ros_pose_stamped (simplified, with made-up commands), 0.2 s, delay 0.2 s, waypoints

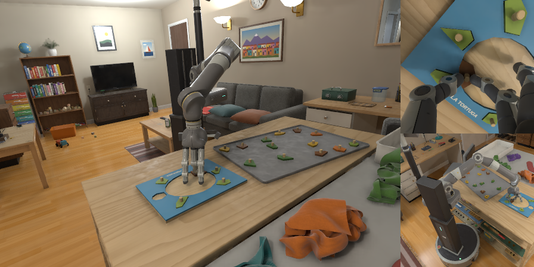R 446 -530 40, 0 0 -100, 49 -87 0, 11, tips 0 -19 175, 30 95 176, 0 15 178, -30 94 177. Base. Camera 1021 -1159 476, -62 72 -32, 77 63 -8
pose: {position: {x: 0.4458, y: -0.5298, z: 0.0401}, orientation: {x: -0.967, y: -0.256, z: 0.000, w: 0.001}}
gripper: {position: 0.0106}
thumb: {thumb_x: 0.0000, thumb_y: -0.0189, thumb_z: 0.1753}
index: {index_x: 0.0303, index_y: 0.0949, index_z: 0.1761}
middle: {middle_x: 0.0000, middle_y: 0.0150, middle_z: 0.1777}
ring: {ring_x: -0.0303, ring_y: 0.0941, ring_z: 0.1765}
base: {forward: 0.0000, left: 0.0000, turn_left: 0.000}

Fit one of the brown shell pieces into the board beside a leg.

pose: {position: {x: 0.4461, y: -0.5292, z: 0.0530}, orientation: {x: -0.966, y: -0.260, z: 0.000, w: 0.001}}
gripper: {position: 0.0165}
thumb: {thumb_x: 0.0000, thumb_y: -0.0210, thumb_z: 0.1753}
index: {index_x: 0.0303, index_y: 0.0997, index_z: 0.1737}
middle: {middle_x: 0.0000, middle_y: 0.0181, middle_z: 0.1776}
ring: {ring_x: -0.0303, ring_y: 0.0991, ring_z: 0.1741}
